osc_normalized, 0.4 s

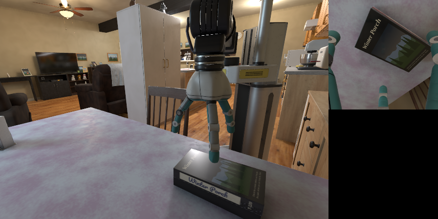R 469 701 136, 0 1 -100, -76 65 1, 142, tips 0 -82 146, 71 41 147, -71 41 147. Camera 597 1009 302, -10 -95 -29, -99 11 -3

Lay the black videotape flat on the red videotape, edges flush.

[-0.148, -0.249, 0.027, 0.216, -0.140, 0.000, -1.00, 0.000, 0.000, 0.000, 0.000, 0.000, 0.000, 0.000, 0.000, 0.000]
